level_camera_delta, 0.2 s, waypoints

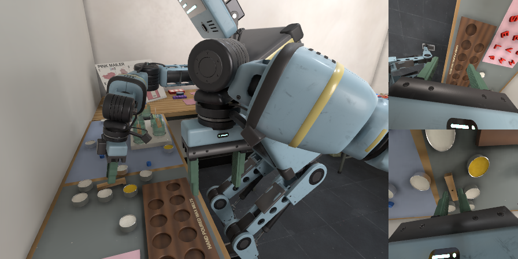R -251 372 525, -23 97 -11, 45 0 -89, 22. L 35 245 321, 0 100 0, -96 0 -27, 70. Base. Camera 408, -1 40 92, 100 2 0

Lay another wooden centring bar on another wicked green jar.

R500513500500499500500 L500500500501500500500 B500500500
